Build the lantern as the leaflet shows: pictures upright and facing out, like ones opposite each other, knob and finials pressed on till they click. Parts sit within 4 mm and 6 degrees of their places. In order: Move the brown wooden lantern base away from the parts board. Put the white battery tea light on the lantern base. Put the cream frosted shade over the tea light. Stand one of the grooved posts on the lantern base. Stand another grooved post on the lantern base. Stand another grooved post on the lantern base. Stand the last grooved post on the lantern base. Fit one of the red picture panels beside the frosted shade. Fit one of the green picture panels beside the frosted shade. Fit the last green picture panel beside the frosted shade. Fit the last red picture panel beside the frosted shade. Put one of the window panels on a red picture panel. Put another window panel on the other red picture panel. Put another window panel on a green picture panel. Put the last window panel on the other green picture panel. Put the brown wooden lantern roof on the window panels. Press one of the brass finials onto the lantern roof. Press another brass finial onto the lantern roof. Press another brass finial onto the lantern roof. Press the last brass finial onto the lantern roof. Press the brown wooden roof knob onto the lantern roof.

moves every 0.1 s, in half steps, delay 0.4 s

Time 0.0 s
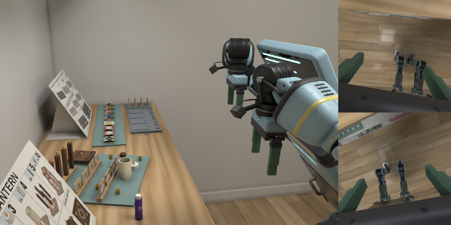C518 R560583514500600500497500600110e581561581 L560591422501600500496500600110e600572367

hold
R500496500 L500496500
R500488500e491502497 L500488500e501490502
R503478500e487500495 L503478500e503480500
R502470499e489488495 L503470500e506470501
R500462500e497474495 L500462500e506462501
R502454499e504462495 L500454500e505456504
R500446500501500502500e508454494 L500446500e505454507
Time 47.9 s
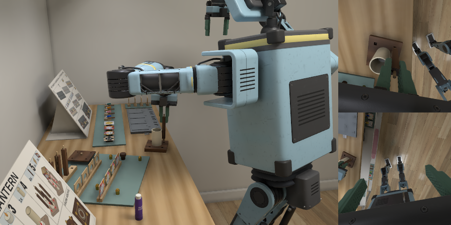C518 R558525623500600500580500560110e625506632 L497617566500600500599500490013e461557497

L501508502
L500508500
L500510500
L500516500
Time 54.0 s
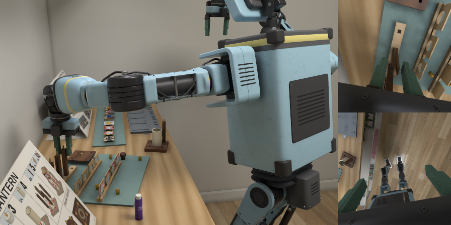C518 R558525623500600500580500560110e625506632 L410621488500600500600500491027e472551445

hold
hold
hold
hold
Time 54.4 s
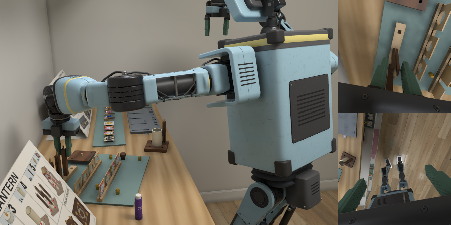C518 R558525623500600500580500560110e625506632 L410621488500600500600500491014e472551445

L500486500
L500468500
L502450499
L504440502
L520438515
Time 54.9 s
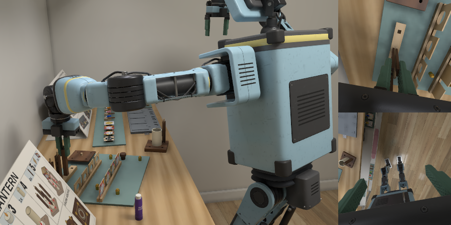C518 R558525623500600500580500560110e625506632 L410621488500600500600500491013e472551445

L541444530
L561462545
L576482557
L581496560
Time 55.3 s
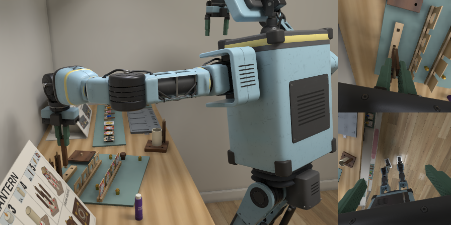C518 R557525623500600500580500560110e625506632 L412608489500600500600500491013e474549443

L584502561
L583506564
L583506564
L582506562
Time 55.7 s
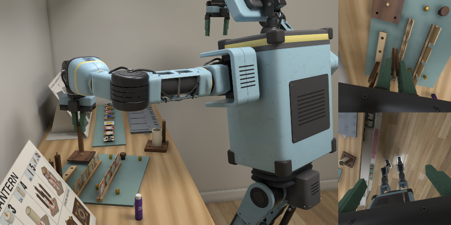C518 R558525623500600500580500560110e625506632 L425602499499600500600501491013e475548441

L582506562
L582506562
L582506562
L582506562
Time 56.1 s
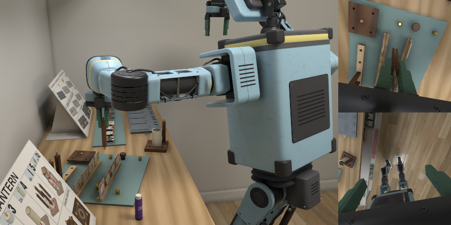C518 R558525623500600500580500560110e625506632 L443603513499600500600501491013e475549441

L582506562e473508553
L581506563500502500500e473506566
L581506563e473510573
L581510560e476514580
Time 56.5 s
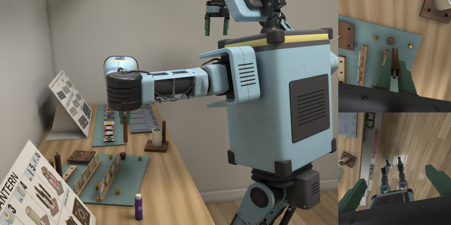C518 R558525623500600500580500560110e625506632 L461604526500600500600500491013e470551448

L580516559
L573528556
L563542549
L541546530
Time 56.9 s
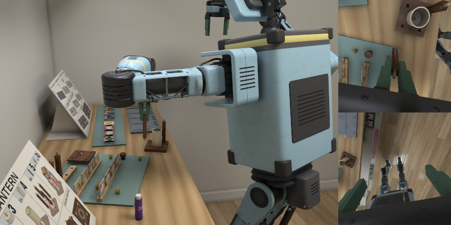C518 R558525623500600500580500560110e625506632 L479606540500600500600500490013e464553462

L516544513
L501528502
hold
hold
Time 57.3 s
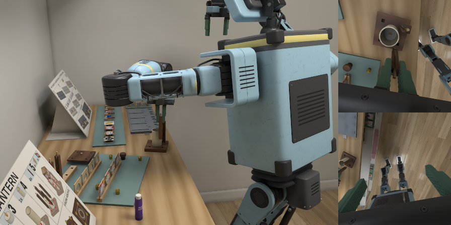C518 R558525623500600500580500560110e625506632 L494613551500600500599500490013e461558480

hold
L501504502
L500506500500502500500
L500508500
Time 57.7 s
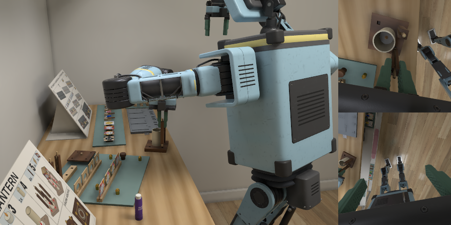C518 R558525623500600500580500560110e625506632 L495618552500600500600500490013e461561482

L500508500
L500508500
L500508500
L500512500
L498516501
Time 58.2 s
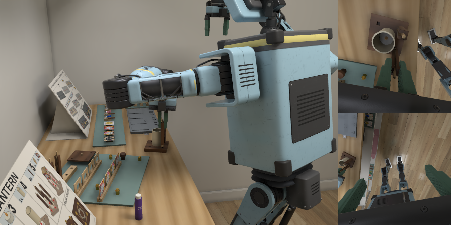C518 R558525623500600500580500560110e625506632 L495619552500600500599500489013e461562482

L498512501
L500508500
hold
hold
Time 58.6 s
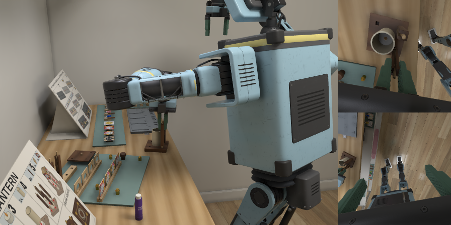C518 R558525623500600500580500560110e625506632 L495621552500600500599500489013e461562483

hold
L500502500500500500510
hold
hold
hold
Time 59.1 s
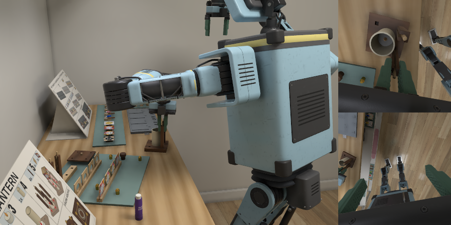C518 R558525623500600500580500560110e625506632 L495622552500600500599500489013e461563482

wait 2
L500482500
L500460500
L500444500
L497440495499500498504e498470497
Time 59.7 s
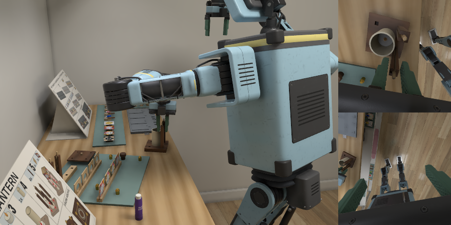C518 R558525623500600500580500560110e625506632 L495623552500600500599500489023e461563482

L476454476
L449472455
L432488438
L423494432
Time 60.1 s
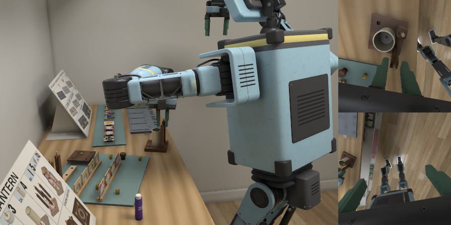C518 R558525623500600500580500560110e625506632 L495615552500600501599500489023e461560482

L423498432
L423498432
L423498432
L422498430500498500500
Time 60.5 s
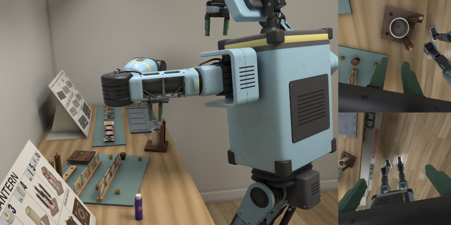C518 R557525623500600500580500560110e625506632 L485608544501600500599499489027e462555470

L422498430
L422498430
L423498432
L423498432
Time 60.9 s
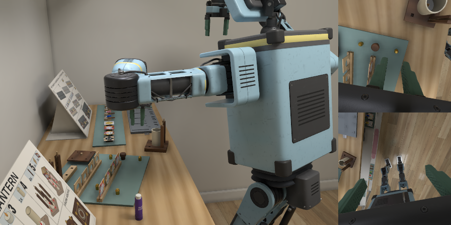C518 R558525623500600500580500560110e625506632 L468607528501600500599499489027e469552451

L423498432
L422498430
L422498430e511500485
L423496432e508506490
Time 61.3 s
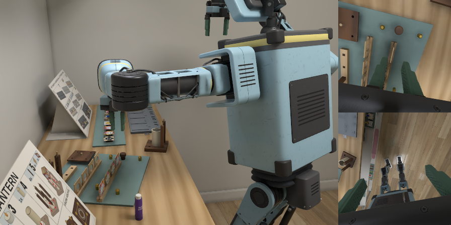C518 R558525623500600500580500560110e625506632 L451607513501600500599499490027e476548440

L421496433
L423498432498498501500
L424500433
L428502438
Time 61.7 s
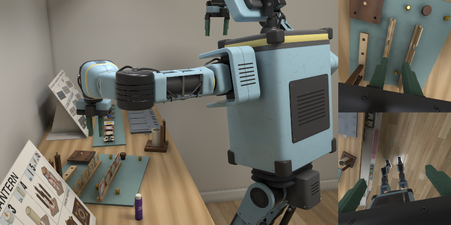C518 R558525623500600500580500560110e625506632 L434607498501600500600499490027e479547435

L446510455
L469518473
L485514489
hold
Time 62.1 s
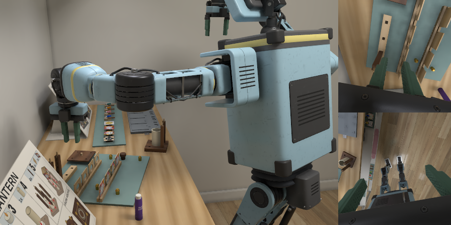C518 R558525623500600500580500560110e625506632 L417606483501600500600499491027e478548436

hold
hold
L500508500501500502500
L500516500
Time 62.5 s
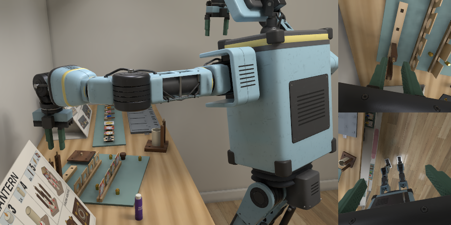C518 R557525623500600500580500560110e625506632 L409609475501600500600499491027e476548439

L500522500
L500526500
L500528500
L500528500
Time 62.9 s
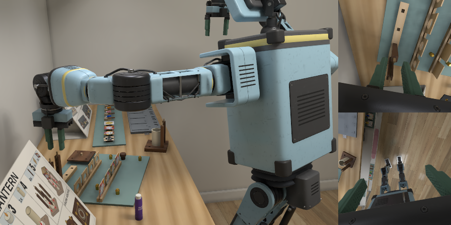C518 R558525623500600500580500560110e625506632 L409609476500600500600500491027e477548438

L501530502
L500528500
L498518501
L498508501
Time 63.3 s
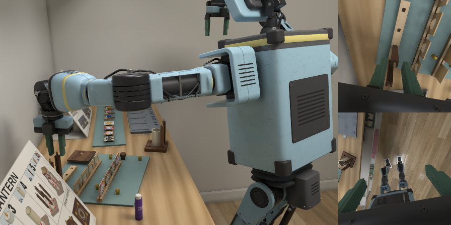C518 R558525623500600500580500560110e625506632 L409615475500600500600500491027e476549439

hold
hold
L500500500500500500473
hold
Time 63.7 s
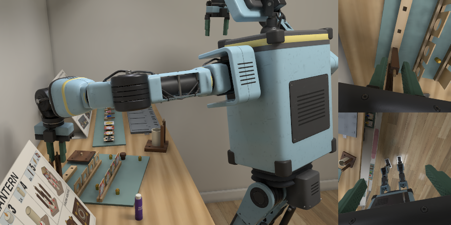C518 R557525623500600500580500560110e625506632 L409620475500600500600500491027e476549440

hold
hold
hold
hold
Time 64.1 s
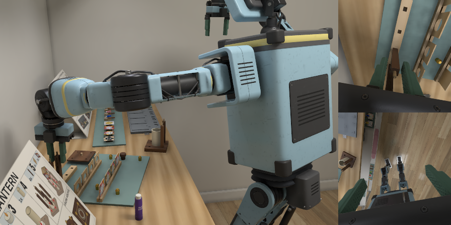C518 R558525623500600500580500560110e625506632 L409621476500600500600500491025e476550440

L500486500
L500470500
L502450499
L505440504500498500500
L523444526500490500500
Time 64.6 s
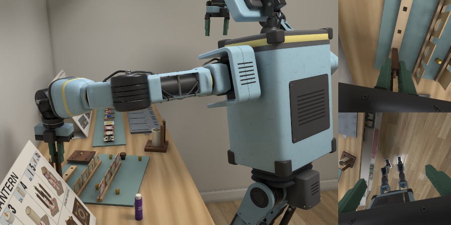C518 R558525623500600500580500560110e625506632 L409620476500600500600500491013e476549440

L541456552500482500500
L555464569500474500500
L561468577500468497500
L564472577500464497500
